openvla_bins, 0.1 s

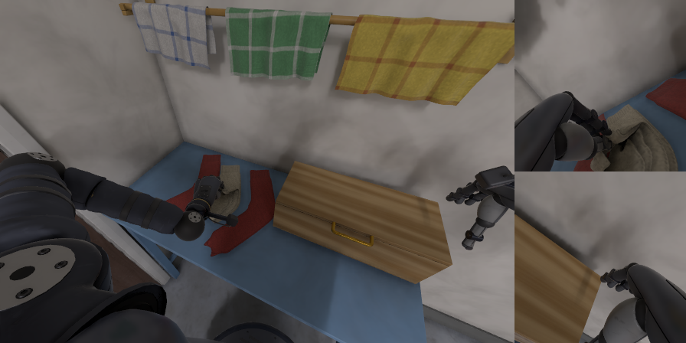R 425 98 405, 0 71 71, 42 -64 64, 96, tips 15 -12 123, 21 106 124, 4 106 125, -13 107 122, -28 104 102. L -134 63 692, 6 15 99, -8 99 -15, 0, tips 17 -41 126, 23 -54 126, 6 -51 127, -12 -46 122, -27 -49 109. Base. Head 25 45. Camera 589, 0 -71 -71

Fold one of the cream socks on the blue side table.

128 128 128 128 128 128 255 128 128 128 128 128 128 128 128 128 128 128 128 128 128 128 128 129 128 129 127 128 2 128 128 128 128 128 128 128 128 128 128 128 128 128 128 128 128 128 128 128 128
